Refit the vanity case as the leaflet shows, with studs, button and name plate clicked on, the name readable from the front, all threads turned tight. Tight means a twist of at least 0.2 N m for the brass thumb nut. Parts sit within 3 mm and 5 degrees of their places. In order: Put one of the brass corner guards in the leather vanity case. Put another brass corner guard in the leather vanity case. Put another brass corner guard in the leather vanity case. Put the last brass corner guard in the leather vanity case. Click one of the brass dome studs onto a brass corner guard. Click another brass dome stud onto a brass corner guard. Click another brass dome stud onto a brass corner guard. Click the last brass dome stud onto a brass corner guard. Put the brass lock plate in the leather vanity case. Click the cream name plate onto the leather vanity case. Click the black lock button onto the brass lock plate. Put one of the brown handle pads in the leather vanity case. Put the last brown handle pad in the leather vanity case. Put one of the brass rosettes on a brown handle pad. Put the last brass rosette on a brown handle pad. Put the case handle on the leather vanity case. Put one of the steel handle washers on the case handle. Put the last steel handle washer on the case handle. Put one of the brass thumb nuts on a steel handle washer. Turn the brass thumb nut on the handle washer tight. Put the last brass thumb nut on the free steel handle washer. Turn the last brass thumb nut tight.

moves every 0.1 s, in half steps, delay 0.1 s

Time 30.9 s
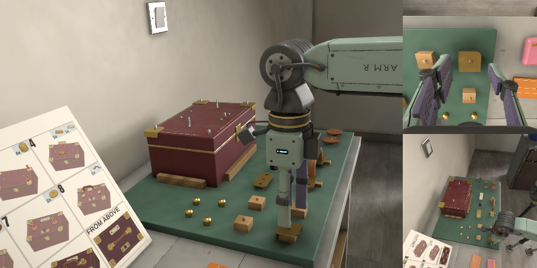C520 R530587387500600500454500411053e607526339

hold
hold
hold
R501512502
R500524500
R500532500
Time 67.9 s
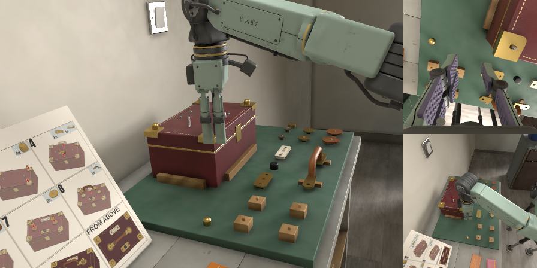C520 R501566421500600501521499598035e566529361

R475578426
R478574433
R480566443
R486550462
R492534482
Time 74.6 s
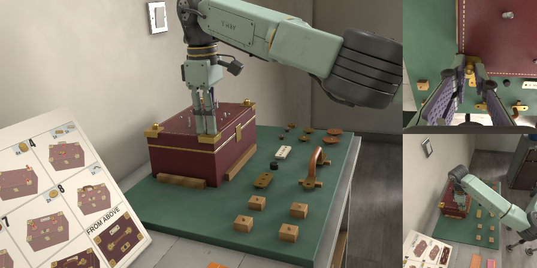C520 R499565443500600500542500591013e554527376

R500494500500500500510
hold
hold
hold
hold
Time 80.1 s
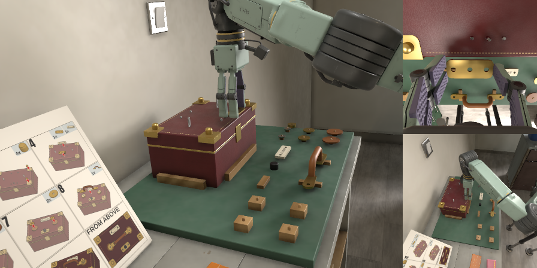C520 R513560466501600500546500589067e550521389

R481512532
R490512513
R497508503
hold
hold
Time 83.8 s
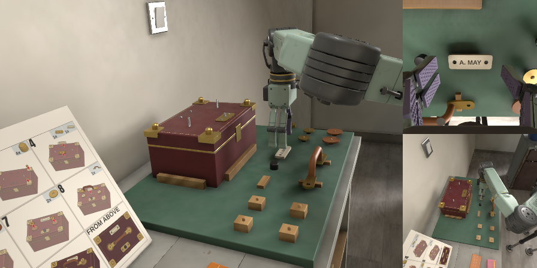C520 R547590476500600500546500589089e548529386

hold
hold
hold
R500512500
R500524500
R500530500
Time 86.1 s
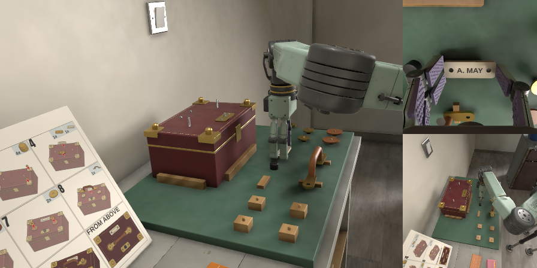C520 R547594477500600500546500589073e548530386

R477426501
R465406504
R457396505
R447398507e508456523
R439406509
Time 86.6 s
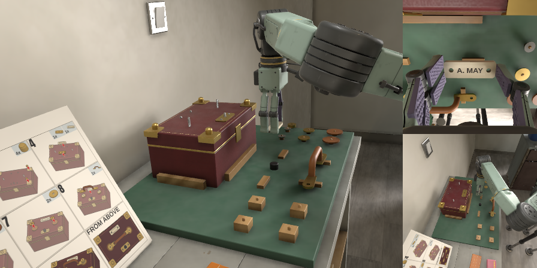C520 R539573477500600500546500589073e550522389

R418426511
R401450513
R389474514
R383484515
R383496515
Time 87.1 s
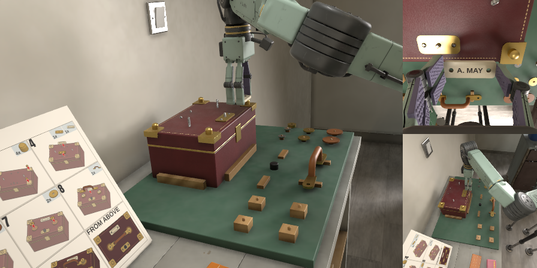C520 R515558481501600500546499589073e546519401

R384502514
R390516512
R404526510
R432530509
R461526506
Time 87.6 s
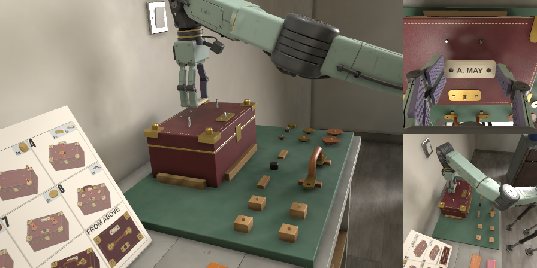C520 R489560484501600500546499589073e542524416

R482520503
R494512500
hold
hold
hold
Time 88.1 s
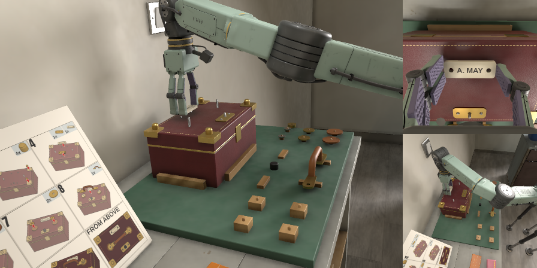C520 R485564484500600500546500589073e541525417

R494500502
R491502504
R493508503
R499516503
R500520500
R500522500
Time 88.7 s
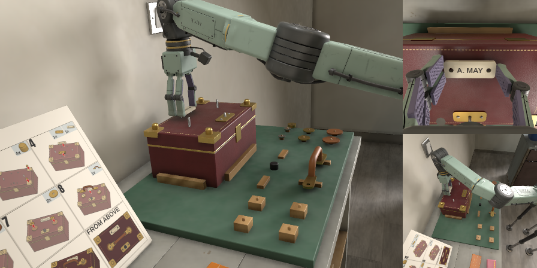C520 R484566485500600500546500589073e541526418

R500522500
R500528500
hold
R500528500
hold
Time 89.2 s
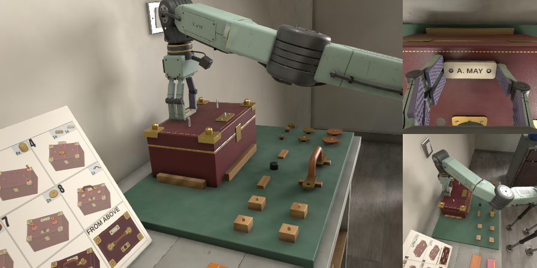C520 R484567485499600500546500589073e541527417

hold
R500510500
R500498500
R500496500
hold
R500494500
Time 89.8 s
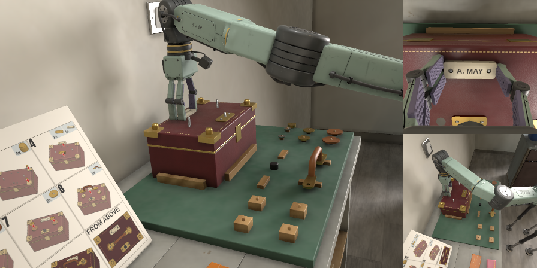C520 R484567485500600500546500589073e541527417

hold
R500494500500500500510
hold
R500496500
hold
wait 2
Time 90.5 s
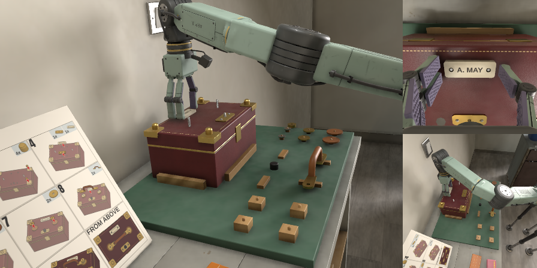C520 R484567485499600500545500589083e541526418

hold
R500488500
R504478498
R521472489
R543478478500500500460
R568488465500500500460
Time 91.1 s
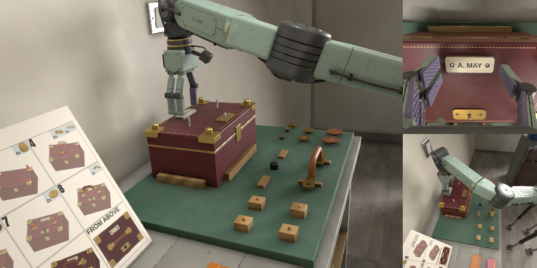C520 R487563484500600500546500589083e542524414

R585500455499500498460e521486411
R596506451
R598506450
R598506450
R596510451501500497460
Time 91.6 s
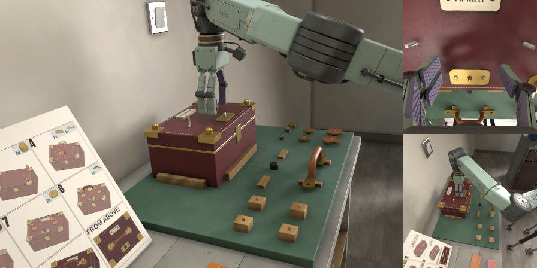C520 R509563472499600500545501589077e549521391

R593524452501500497461
R587542454
R575566462498500496500e524522444
R561582470
R547582478
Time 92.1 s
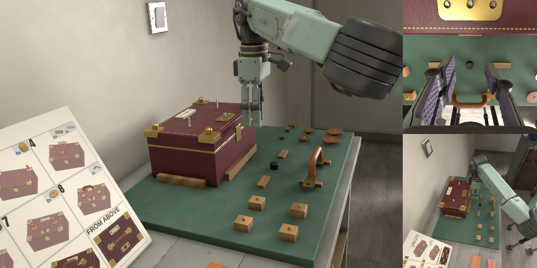C520 R531573461499600500545501589035e556526374

R536570483
R523552488
R512534493
R504520498
hold
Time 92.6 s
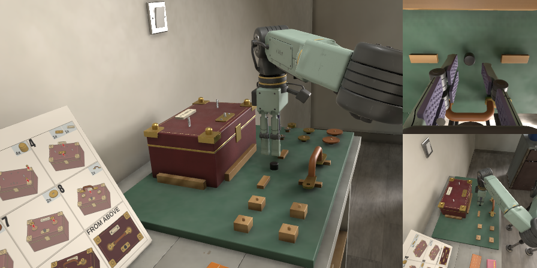C520 R537587458500600500545500589035e557532370

R500502500
hold
hold
R500508500
R500518500
R500530500
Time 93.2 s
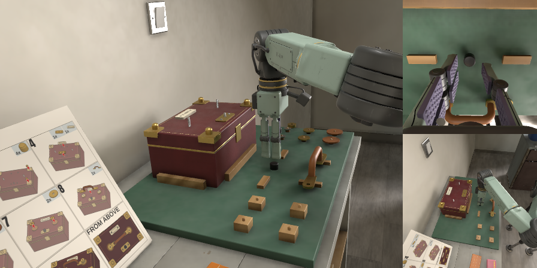C520 R537589458500600500545500589035e557533370

R500536500
R500534500
R500524500
R500512500
hold
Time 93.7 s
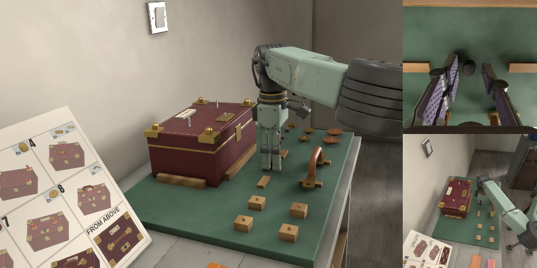C520 R537596458500600500545500589035e556536369

hold
R500500500500500500465
hold
hold
hold
hold
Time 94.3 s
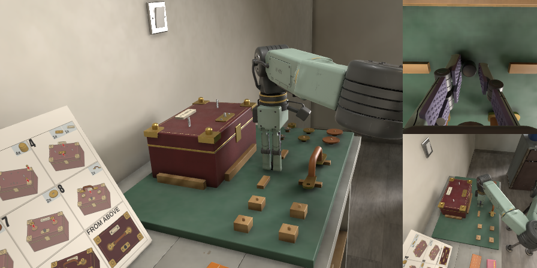C520 R537597458500600500545500589020e556536369

hold
hold
hold
hold
hold
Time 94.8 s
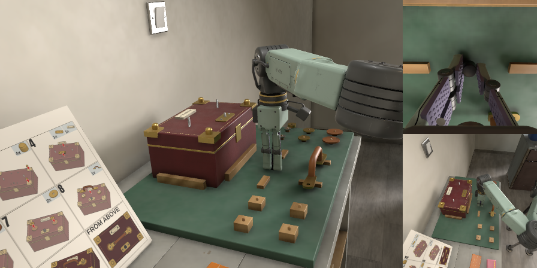C520 R537597458500600500545500589019e556536369

R500488500
R500474500
R493452503
R482434508
R473416514
R467406518
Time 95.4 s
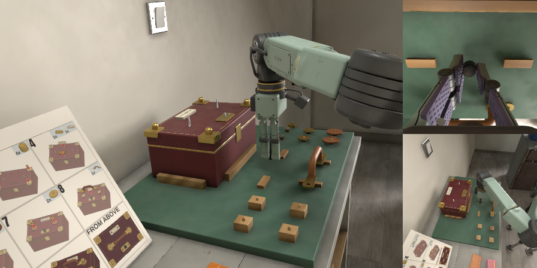C520 R535585459500600500545500589019e556530372

R463402520
R457402522
R443418529e487458551
R429438537
R422464542
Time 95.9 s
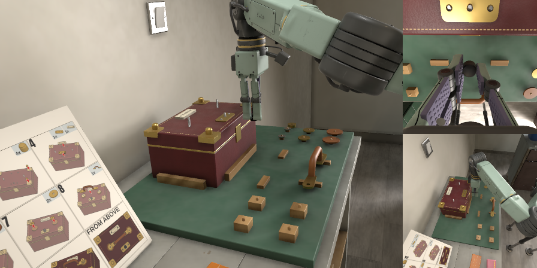C520 R523562465501600500545500589019e553520384

R427486537
R448504526
R469512515
R487512505
R494508502
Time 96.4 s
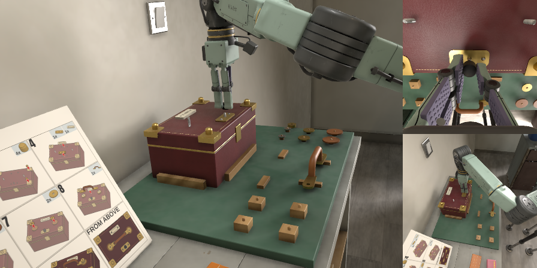C520 R510560472500600500545500589019e548520393

hold
hold
hold
R500502500
R500506500
R499510498
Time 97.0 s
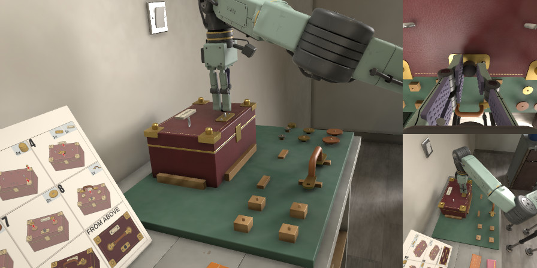C520 R510561472500600500545500589019e548521393

R499514498
R500516500
R500518500
R500518500
R500516500
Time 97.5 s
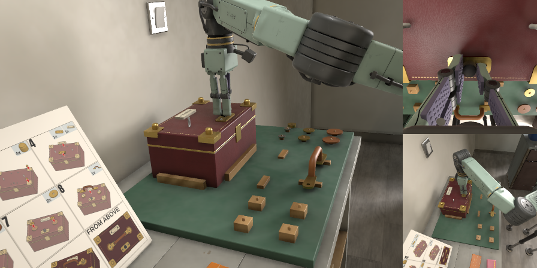C520 R509564472500600500545500589019e548523392

hold
hold
hold
R500504500
R500498500
R500496500
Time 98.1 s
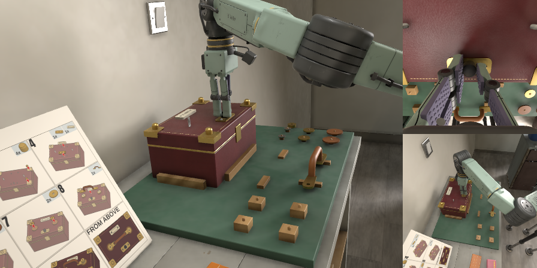C520 R509565472500600500545500589019e548523392

hold
hold
R500496500500500500510
hold
R500496500
hold
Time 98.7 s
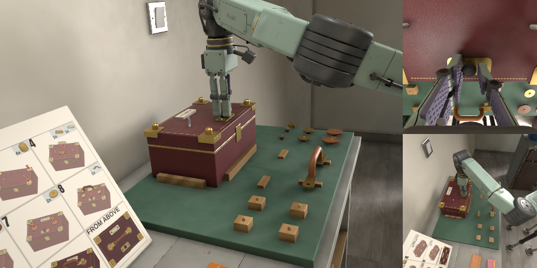C520 R509564472500600500545500589029e548522392

hold
hold
R500490500
R504478500
R522472506
R544478512500500500527
